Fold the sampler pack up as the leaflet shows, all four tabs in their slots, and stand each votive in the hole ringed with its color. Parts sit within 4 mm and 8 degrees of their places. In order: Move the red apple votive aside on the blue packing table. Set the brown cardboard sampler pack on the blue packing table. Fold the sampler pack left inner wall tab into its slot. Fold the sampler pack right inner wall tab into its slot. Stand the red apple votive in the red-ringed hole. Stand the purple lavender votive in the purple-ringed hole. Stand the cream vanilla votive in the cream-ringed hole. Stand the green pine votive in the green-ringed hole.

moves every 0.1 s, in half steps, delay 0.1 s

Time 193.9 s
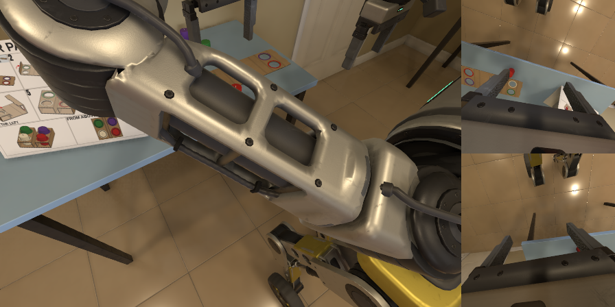C556 R584579374500600500419500441110e648537403 L500560355500600500419500441110e480521287

hold
R500506500 L500506500
R500518500e500518500 L500518500e500518500
R500534500e500536500 L500534500e500536500
R500548500e500546500 L500548500e500546500
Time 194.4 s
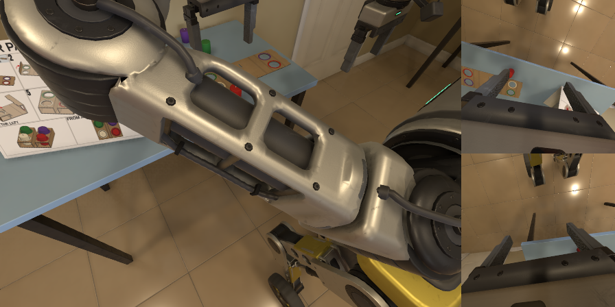C556 R584583374500600500419500441110e648541404 L500564355500600500419500441110e480525287

R500554500e500548500 L500554500e498548499
R500550500e500548500 L500550500e498548499
R500546500e500546500 L500546500e500546500
R500544500e500544500 L500544500e500544500
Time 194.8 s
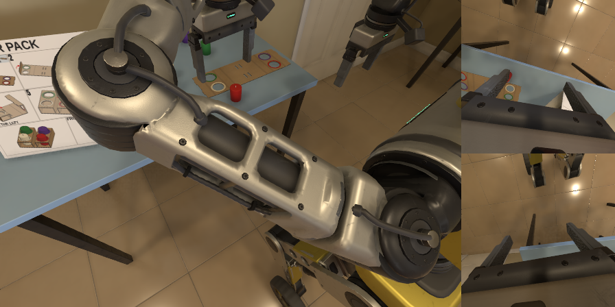C556 R584594374500600500419500441110e648551404 L500575355500600500419500441110e480535287

R500536500e500540500 L500536500e502540501
R500520500e498526499 L500520500e502528501
hold
hold
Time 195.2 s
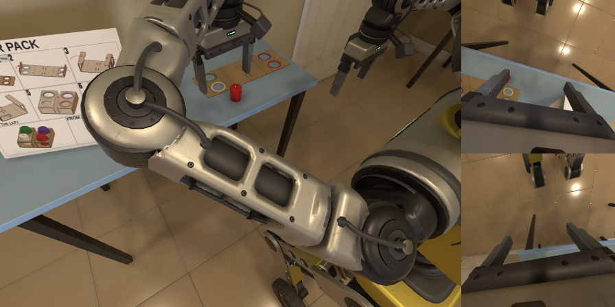C556 R584599374500600500419500441110e648556403 L500580355500600500419500441110e480541287

R500500500
hold
L500502500500500500496
L502508513502498501500
L506520532503496502489
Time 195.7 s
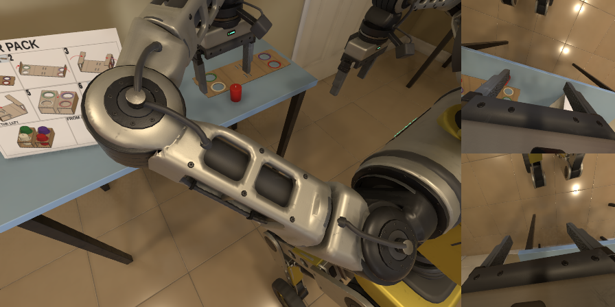C556 R584599374500600500419500441110e648556403 L500580355500600500419500441106e480541288

L512538560504492505500
L518552582506490506491
L521560595507488507500
L522562598509488508491
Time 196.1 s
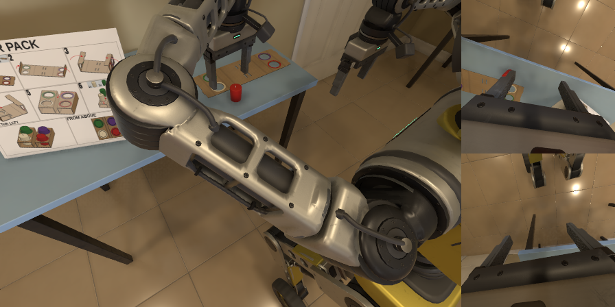C556 R584599374500600500419500441110e648556403 L503589369497600503423499436088e484544301

L520562600509488508500
L519562599510488506491
L517566593510488506500
L516574585508490505500
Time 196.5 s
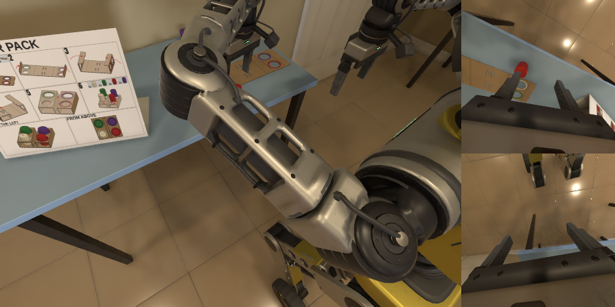C556 R584599374500600500419500441110e648556403 L507602390491599509429500429070e494551317

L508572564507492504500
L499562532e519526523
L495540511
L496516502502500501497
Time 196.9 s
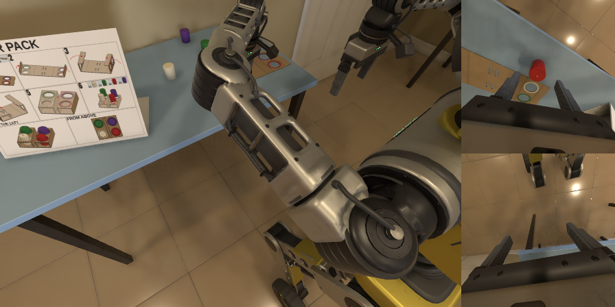C556 R584599374500600500419500441110e648557403 L508616400488599511433500426070e499557324

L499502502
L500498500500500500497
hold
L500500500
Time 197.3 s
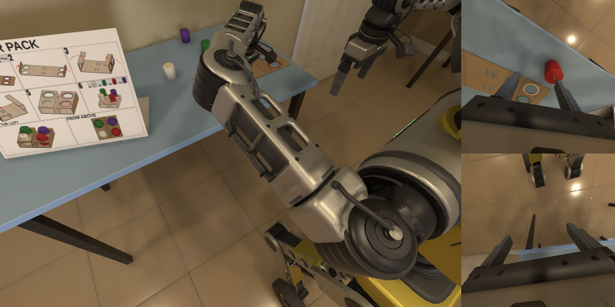C556 R584599374500600500419500441110e648557403 L508617401488599511433500426070e499557324

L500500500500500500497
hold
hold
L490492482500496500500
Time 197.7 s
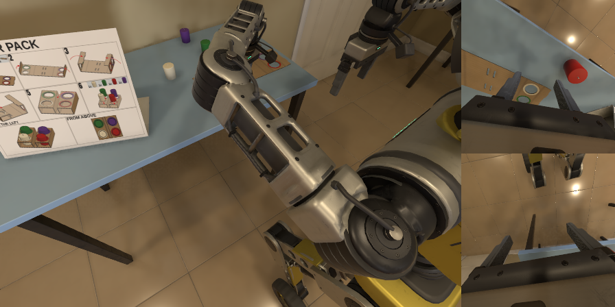C556 R584599374500600500419500441110e648557403 L508617401488599511433500426067e499557324

L479486461500494500500
L468490442500490500500
L466502434500488500500
L469510443500490500500
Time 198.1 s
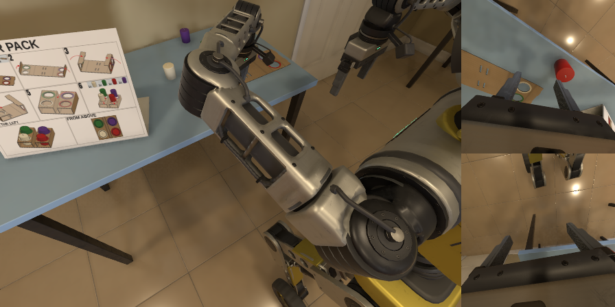C556 R584599374500600500419500441110e648557403 L503615392487599511437500422067e490554315

L480512460498494499500
L489508479498496499500
hold
hold
